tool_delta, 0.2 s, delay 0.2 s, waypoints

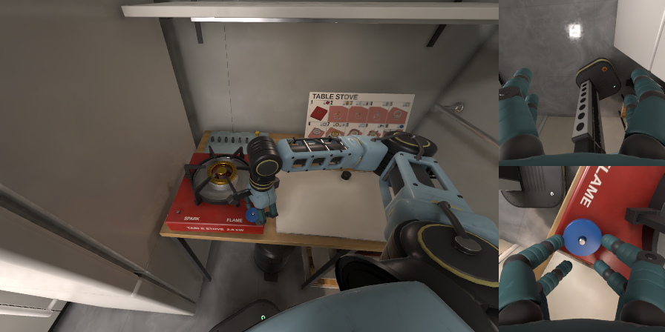R 30 460 262, 0 100 0, -46 0 89, 42, tips 19 -28 131, 19 30 131, -19 23 130, -19 -21 130. L -458 265 -190, -4 100 -7, 13 8 99, 112, tips 19 66 131, 19 -66 131, -19 -66 131, -19 66 131. Base. Head -26 45. Camera 1397, 0 71 70, 100 0 0

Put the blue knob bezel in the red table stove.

R500500502500500500502t500498500i500502500m500502500r500498500 L499500500500500500500 B500500499 E497500
